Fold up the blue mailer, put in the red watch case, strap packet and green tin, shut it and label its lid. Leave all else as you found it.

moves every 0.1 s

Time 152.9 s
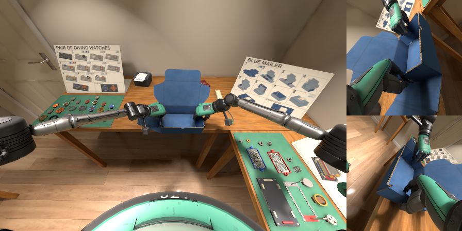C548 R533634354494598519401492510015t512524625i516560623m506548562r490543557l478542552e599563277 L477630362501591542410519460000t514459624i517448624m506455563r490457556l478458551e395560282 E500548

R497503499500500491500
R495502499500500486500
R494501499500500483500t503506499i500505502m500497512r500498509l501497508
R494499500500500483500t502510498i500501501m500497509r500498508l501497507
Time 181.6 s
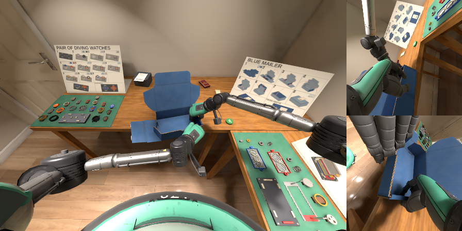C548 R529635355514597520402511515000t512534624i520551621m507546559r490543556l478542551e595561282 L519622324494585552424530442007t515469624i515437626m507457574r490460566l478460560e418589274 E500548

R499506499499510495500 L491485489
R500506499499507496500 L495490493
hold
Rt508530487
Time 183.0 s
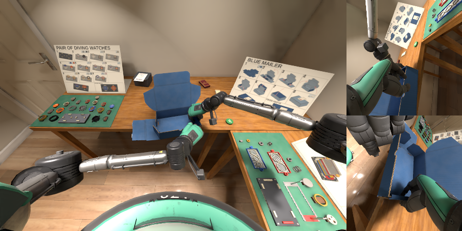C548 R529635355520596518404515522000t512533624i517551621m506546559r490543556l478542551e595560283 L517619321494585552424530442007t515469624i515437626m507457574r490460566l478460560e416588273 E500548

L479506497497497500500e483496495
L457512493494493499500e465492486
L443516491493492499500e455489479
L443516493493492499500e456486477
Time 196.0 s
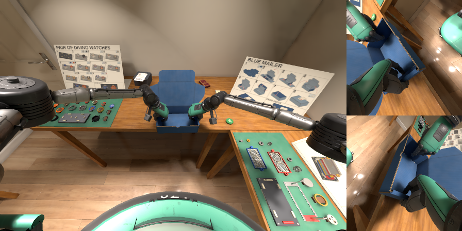C548 R529635355519597517404515523000t511533624i517551621m506546559r490543556l478542551e595559283 L472630356460589521408462490004t515458623i515424625m507455565r490458558l478459552e410544297 E500548

hold
Lt503475488i503524494m500500499r500499499
Lt503473487i504525493m500500499r500499499l500500499
Lt503472487m500500498
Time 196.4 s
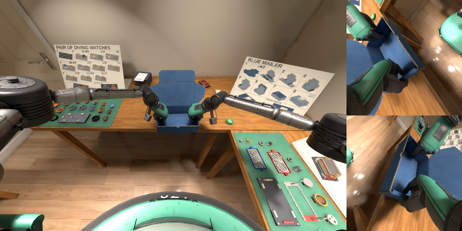C548 R529635355520596517404515523000t511533624i517551621m506546559r490543556l478542551e595559283 L472630356460589521408461490000t515455622i516434624m507455564r490457557l478458552e410544297 E500548

Lt503472486r500500499
hold
Lt503473486
Lt503474487
L503503501500500497500
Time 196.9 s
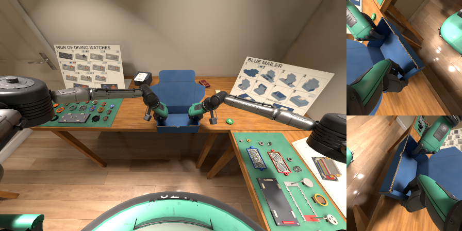C548 R529635355520596517404515523000t511533624i517551621m506546559r490543556l478542551e595559283 L472630356460589521408462490000t516454623i517434624m507455563r490457556l478459551e410544297 E500548

L503505501500500492500
L502508500499500488500t503472485
L501510500499500487500
L501511500499500487500t503473486i501516495
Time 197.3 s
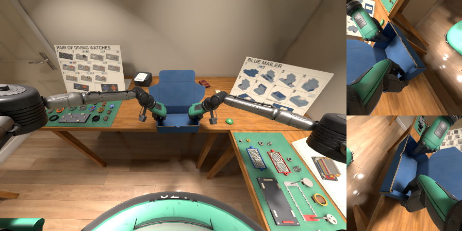C548 R529635356520596518404515523000t511533624i517551621m506546560r490543556l478542551e595560284 L472631356475595521403477489000t515456623i517437623m507454562r490457556l478459551e405547295 E500548

L500512500500500487500i502517494
L499513500499500487500m500501501
L498513500499500487500t504470485
L498514500499500490500
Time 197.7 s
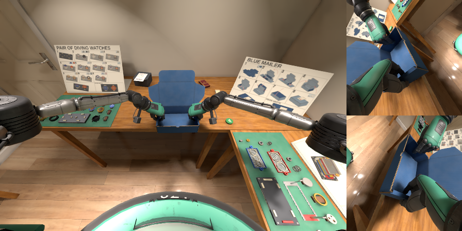C548 R529635356519596518404515523000t511533624i517551621m506546560r490543556l478542551e594560284 L473631357491597522401493489000t515459624i517441623m506453562r490457556l478459551e400551291 E500548

hold
hold
Lt504469485i501512495
L499516500498500498500t504471487i501509496
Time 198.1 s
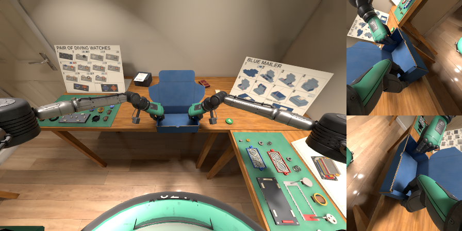C548 R529635356520596518404515523000t511533624i517551621m506546560r490543556l478542551e594560284 L473631357493597522401495489000t515459624i517441623m506453563r490457556l478459551e399552290 E500548

L498517500498500497500t504473488i501507497
L498518500498501497500t503474488i500506497
L498519500t503474489i500505498
Rt501530487i504483490 L498519500497500497500t503475489i500504498
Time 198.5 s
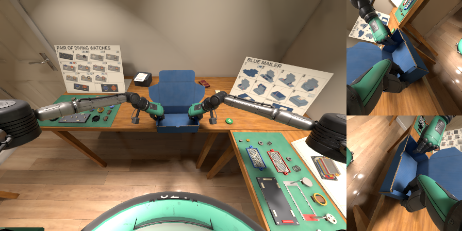C548 R529635356520596518404515523000t511533624i517551621m506546560r490543556l478542551e594560284 L473631357495597522401497490000t514461625i517441622m506453562r490457556l478459551e399553290 E500548

L497520500
hold
Li501503499
Lt504475490
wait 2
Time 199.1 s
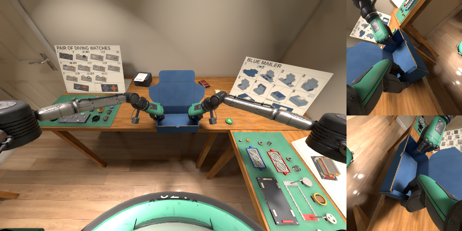C548 R529635356520596518404515523000t511534624i517551621m506546560r490543556l478542551e594560284 L473631357496598521401498489000t514461625i517442622m506453562r490457556l478459551e399554290 E500548

R499501504t501529488i503484491 L497507501t504473489i500504499
R500497508t500527489i503485492 L497497505t504471488i500506498
R500496522500500500500 L498495521498501498500
R499497533500501500500t500526490i502486493e479498515 L500497535499502498500t503475489i501510496
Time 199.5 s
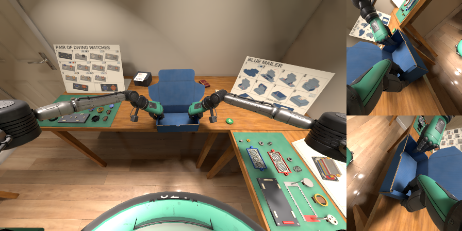C549 R529634358520596517404516523000t511534624i518551621m506546560r490543556l478542551e593559284 L472630359496598519401498490000t515457624i516439623m506453562r490457556l478459551e400554289 E500548

R499501534500502501500e474500518 L501501537t503477489
R498504528t506523491i502487493 L502504530t503475491i503518494
R498505516i500488494 L502505517500501499500t502476491
Rt510523491 L501504507t502475490
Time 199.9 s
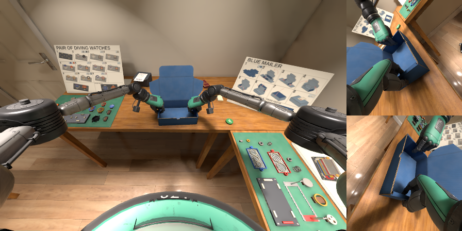C548 R529635370519597517404515525000t505534623i517550621m507546561r490543556l478542551e584560290 L472630371498598519400499491000t514457625i517438623m507455562r490457556l478459551e411557294 E500548

Lt503473489i502516494
Rt509524491
hold
R500501501 L500501501
Rt510524491i501490495
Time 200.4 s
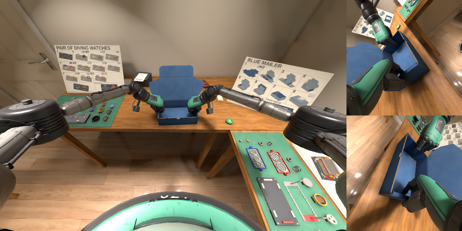C548 R529635370520597517404515525000t506534623i519550621m507546561r490543556l478542551e584560290 L472630371498598519400499492000t514457625i517438623m507454562r490457556l478459551e411557294 E500548

hold
R499501500500500500500 L500501501
hold
R500500500t511524491 L500500500
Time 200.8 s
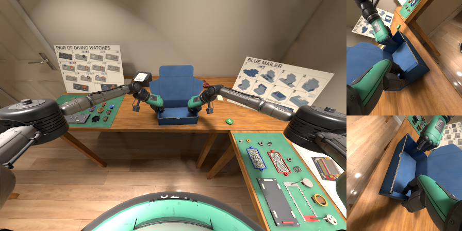C548 R529635370520596517404515525000t507534623i518550621m507546561r490543556l478542551e584560290 L472630371498598519400499492000t514457625i517438623m507454562r490457556l478459551e411557294 E500548

hold
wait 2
Rt509520494i501491496 Lt503478492i502513495
R499501500t503508498i500497498 L501502500t501492497i500505498
R498502499t500499500i500501500m500500501 L501503500t500501500i500499500
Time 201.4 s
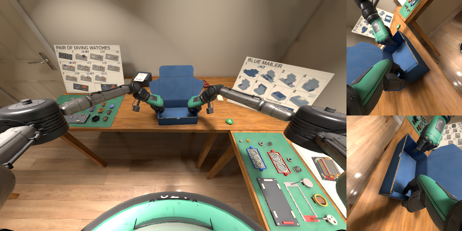C548 R529635370520596517404515525000t506533623i518551621m507546561r490543556l478542551e584560290 L472630371498598519400499492000t514458626i517438623m507455562r490457556l478459551e411557294 E500548

R498503499t500499500m500501500 Lt500501500
Rt501499500i500502501m500501500 Lt500501500i500498501
Rt502499500i500503501m500500499 L500503500t500501499i500498500m500500501
Rt503494500i499508502m500498503r500499502l500499501 Lt500505498i500494500m500500502r500500501l500500501
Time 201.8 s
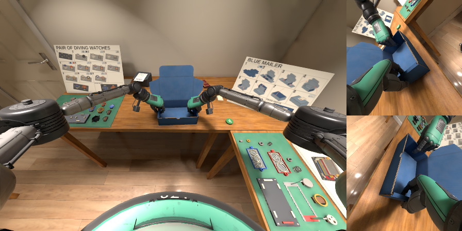C548 R529635370520597517404515525005t506530624i518554622m507547561r490543556l478542551e584560290 L472630371498598519400500492000t514460625i517435624m507455562r490457556l478459551e411557294 E500548

Rt507490500i498515503m500495506l500499503 Lt501511497i499487501m500501506r500501502
Rt508491501i498514503m500496509r500498506l500498503 Lt501520498i499486501m500501510r500502506l501502505
Rt505496501i498509502m500499509r500499504l501498506 Lt501515500i499492501r500501504l501501503
Ri499504501m499500508l501499503 Lt500508501m499500508l501502504
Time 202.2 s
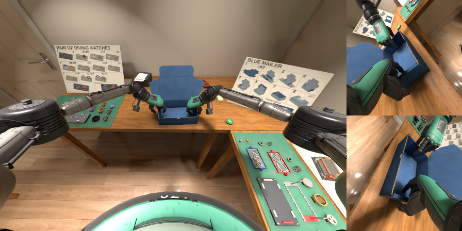C548 R529635370520596517404515525020t514521625i516569625m507543571r490541561l478539556e584560290 L473630372499598519400500492024t515478624i516421625m507457568r490459561l478460555e411557294 E500548

Rt501502500i499502500m499501508r500500502l500500503 Lt500501501i499502500m499499508r500500502l501502503
Rm500501503r500500503l500500502 Li499503500m499499509
Ri500501500m500501500 Li499504500m500499510r500500502l500500502
Rr500500504 Li500504500m500498511r500500502
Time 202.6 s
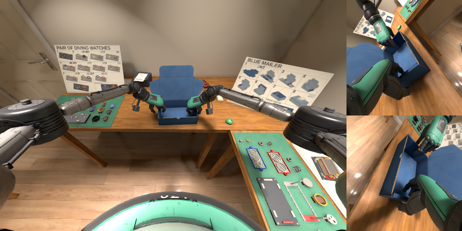C548 R529635370520596518404515525020t515522624i515571625m506543575r490541563l478539558e584560290 L472629372499598520400500492022t515478624i515425625m506458573r490459564l479462558e411557294 E500548

R501502501499500500500m500500499r499500504l501500501 Li500504500m500497510
R501502502r499500505 Li500503500m500496509r500501502l500499501
R501502502 Lm499496509
Rr500499504 Lm499496508
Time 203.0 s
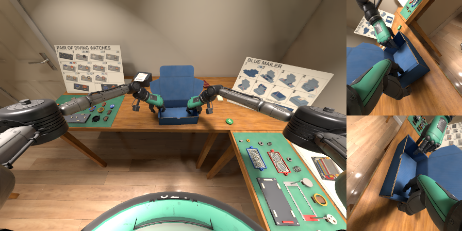C548 R529635370520597517404515525020t515522624i516571625m506543574r489541567l479539559e584560291 L473629372499598520400501492020t515478624i515428625m506458576r490460566l478461559e411557294 E500548

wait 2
L500507500i500501500m500497506
R501501501r501500501
Rr501500500 Lm500497505
R502499501t500498500i499502500 L500505499t500503500i500497500
R503486498t500492500i499508500r500500499 L498492496t500508500i500492500m500497504
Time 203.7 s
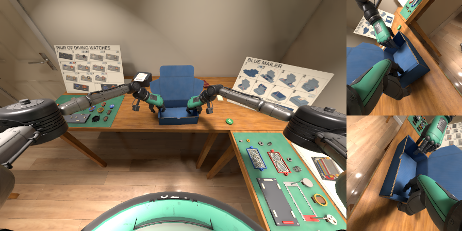C548 R529635370520597517404515525020t515522624i515571625m506543574r491540568l479539559e584560290 L472629372499598520400501492022t515479624i515428625m506456576r490460566l478461560e410557294 E500548

R506470494 L496475493i500493500
R507458492i500505500r500500499 L494461492
R506458490r500500499 L494458491m500502496
R503471492 L495472492m500502495e487484497
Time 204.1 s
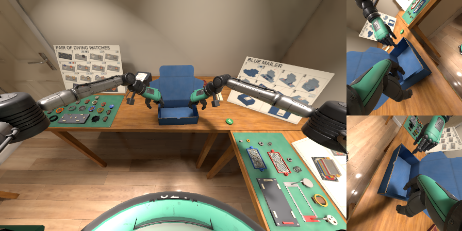C549 R531621367520597517404515525031t515515624i515579625m506543574r491540567l479539559e591554287 L470617368498598519400500492033t515486624i515421625m506454579r490460566l478461560e403551292 E500548

L498488497500500500500
Lm500501498
R500501502
hold
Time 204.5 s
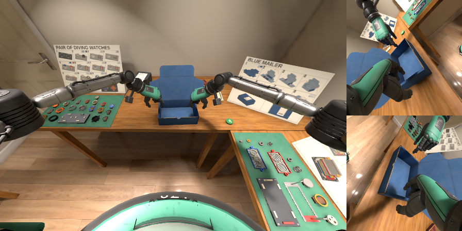C549 R531618366520597516404515525031t515515624i515579625m506543574r491540567l479539559e592553287 L470614367498598519400500492032t515486624i515421625m506456574r490460566l478461560e402549291 E500548

hold
hold
R500499498 L499499498
R500499499
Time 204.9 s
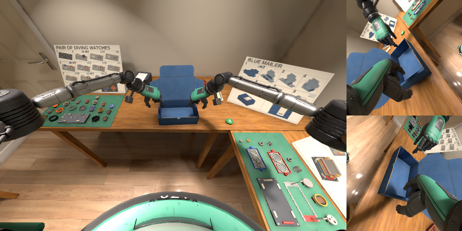C548 R531618366520597517404515525031t515515624i515579625m506543574r491540567l479539559e592553287 L470613367498598519400500492032t515486624i515421625m506457574r490460566l478461560e401549291 E500548

hold
hold
R522496509504493502500t500495500i500505500 L489493489498486499500t500505500i500495500
R545491518509486505500t500490500i500510500 L478487478497472498500
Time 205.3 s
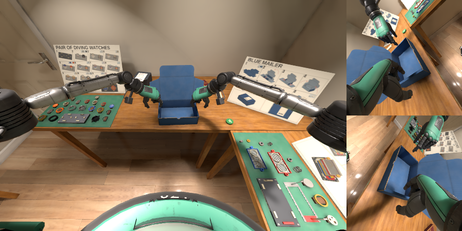C549 R536617368517596521403513520036t515512624i515582625m506543574r491540567l479539559e593553286 L467612364496598517402500480036t515488624i515418625m506457574r490460566l478461560e399548289 E500548

R560489524511482506500t500487500i500513500e513500489 L470483471496464496500
R559489524511481506500 L472483470496463495500
R558489525511482506500 L472484472496463495500
R554492523510483506500 L472485473495463496500
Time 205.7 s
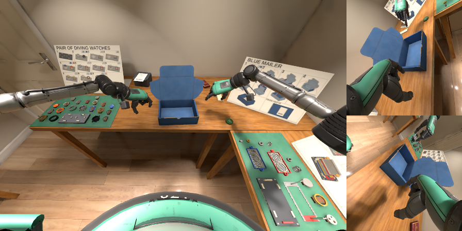C548 R556613377503594535400503499052t515501624i515593625m506543574r491540567l479539559e596554284 L457606355496599511420503440039t515491624i515416625m506457574r490460566l478461560e383540276 E500548

R535496516507489504500 L471485473495463496500
L470484473495463496500
R501499501501499499500 L470484473495463496500
L472485474495466497500
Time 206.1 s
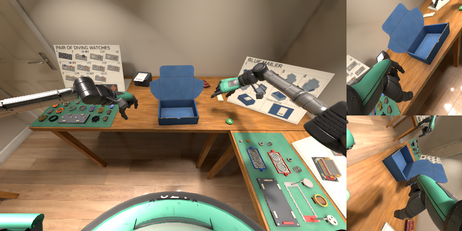C548 R565611381495591541401500488053t515501624i515593625m506543574r491540567l479539559e593555286 L444600341499600503466502406039t515491624i515416625m506457574r490460566l478461560e374538262 E500548

R500499499 L482490483496477498500
hold
L499500500
hold
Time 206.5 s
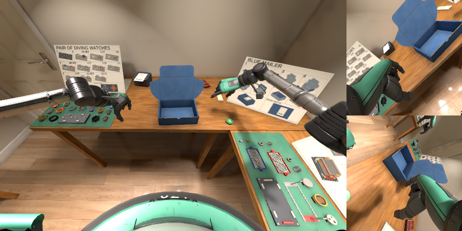C548 R565611381495591541401500489053t515501624i515593625m506543574r491540567l479539559e593554286 L440598338500600500479500402039t515491624i515416625m506457574r490460566l478461560e372537258 E500548

hold
hold
hold
hold
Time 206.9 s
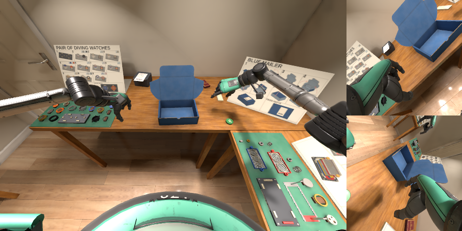C548 R565611381496591541401500489053t515501624i515593625m506543574r491540567l479539559e593554286 L440598338500600500479500402039t515491624i515416625m506457574r490460566l478461560e372537258 E500548

hold
Re503502500 Le500501500
R500499500e505504500 L500499500e499504500
Re506508499 Le499509499
R500497500e506509499 L500498500e499511499
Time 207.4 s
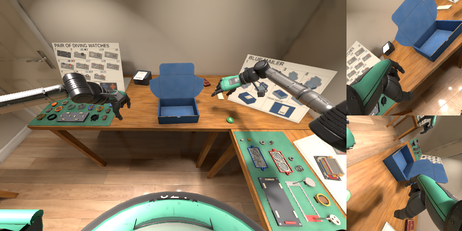C549 R565608381496591541401500489053t515501624i515593625m506543574r491540567l479539559e594553285 L440595338500600500479500402039t515491624i515416625m506457574r490460566l478461560e372535258 E500548

Re506510499 Le499512499
Re506511499 Le499514500
R500498500e507512500 L500498500e499516500
Re507514500 Le499517500
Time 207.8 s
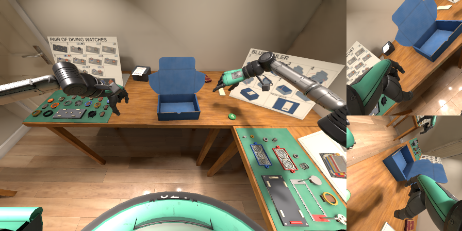C549 R565601379496591541401500489053t515501624i515593625m506543574r491540567l479539559e597550284 L441587337500600500479500402039t515491624i515416625m506457574r490460566l478461560e371534256 E500548

Re507515500 Le499518501
Re507515500 Le499518501
R500498499e507516501 Le499519502
Re506516501 Le499520502
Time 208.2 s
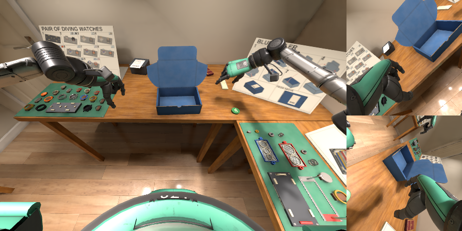C551 R565591377496591541401500489053t515501624i515593625m506543574r491540567l479539559e600546281 L441577334500600500479500402039t515491624i515416625m506457574r490460566l478461560e371531254 E500548

Re505514501 Le499518503
Re505513502 Le500516503
Re505515502 Le500517504
Re505516503 L500500500e500519505
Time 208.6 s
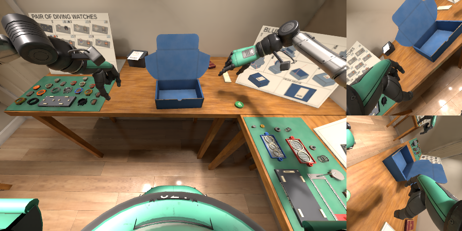C552 R565582374496591541401500489053t515501624i515593625m506543574r491540567l479539559e602543279 L440568331500600500479500402039t515491624i515416625m506457574r490460566l478461560e370529252 E500548

Re505516503 Le500520505
R500500500e505516503 L500500501e500519506
Re504515503 Le500517506
Re503512503 Le500513505
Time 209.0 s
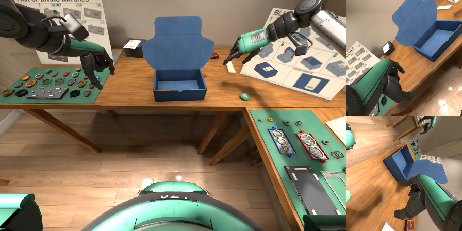C555 R565571370496591541401500489053t515501624i515593625m506543574r491540567l479539559e604539276 L440558327500600500479500402039t515491624i515416625m506457574r490460566l478461560e370526250 E500548

hold
R500501499e501506502 Le500507503
Re501505500 L500501500
hold
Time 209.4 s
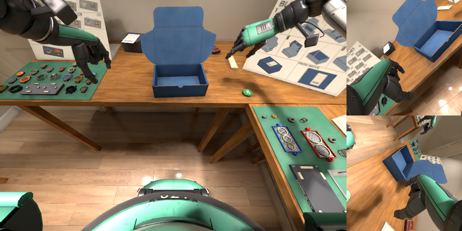C555 R565567368496591541401500489053t515501624i515593625m506543574r491540567l479539559e605538275 L440554326500600500479500402039t515491624i515416625m506457574r490460566l478461560e370525250 E500548

hold
hold
L500501499
hold
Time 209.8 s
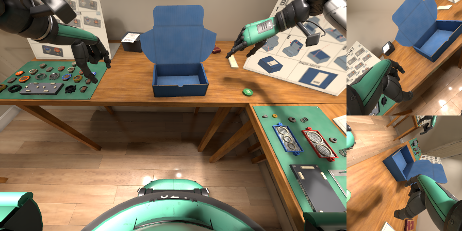C556 R565567368496591541401500489053t515501624i515593625m506543574r491540567l479539559e605538275 L440553326500600500479500402039t515491624i515416625m506457574r490460566l478461560e370525250 E500548

hold
hold
R501501498 B501500501
R503500496 B502500502
R504500494500501500500 B503500504
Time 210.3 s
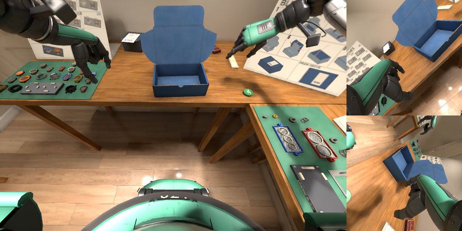C555 R565567368496591541401500489053t515501624i515593625m506543574r491540567l479539559e605538275 L440554326500600500479500402039t515491624i515416625m506457574r490460566l478461560e370525250 E500548

R506501493 B505499506
R507501490500501500500 B506499508
R509500489500502500500 B507499509
R510501487500502500500 B508499510
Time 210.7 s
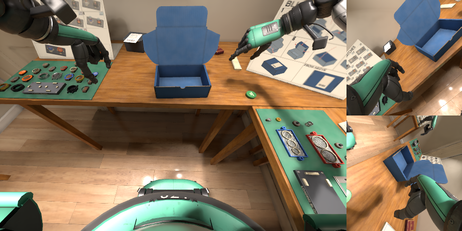C556 R568567364496591541400500491053t515501624i515593625m506543574r491540567l479539559e608538270 L440554326500600500479500402039t515491624i515416625m506457574r490460566l478461560e370525249 E500548

R511499484500503500500 B510499512
R512501482 B511499514
R513501480500503500500 B512499515
R514500479500503500500 B513498516
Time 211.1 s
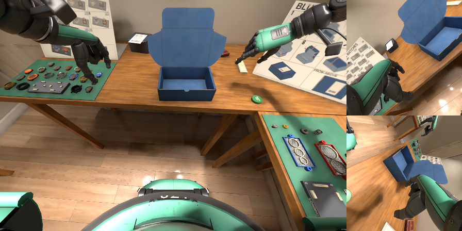C556 R573567357498591541400500494053t515501624i515593625m506543574r491540567l479539559e614538262 L440554326500600500479500402039t515491624i515416625m506457574r490460566l478461560e370525250 E500548

R516500476499504500500 B514498517
R515500475499503500500 B514498518
R516501474500504500500 B515498519
R516500472500504500500 B516498520
